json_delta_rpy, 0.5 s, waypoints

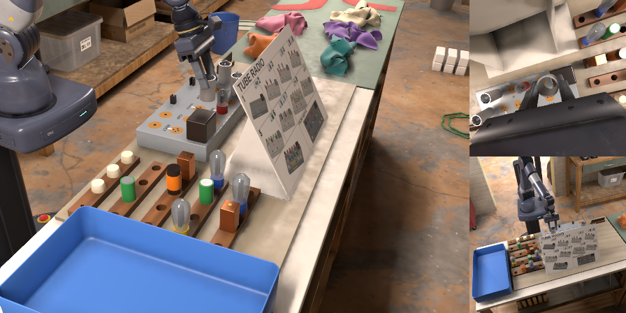R 516 180 206, 36 4 -93, 11 -99 0, 38. Base. Camera 1073 -789 750, -36 74 -57, 89 46 4

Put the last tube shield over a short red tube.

{"arm": {"position": {"x": -13.7, "y": 99.4, "z": -7.0}, "rotation": {"roll": 0.2, "pitch": 0.1, "yaw": 0.1}, "grip": 0.00}}
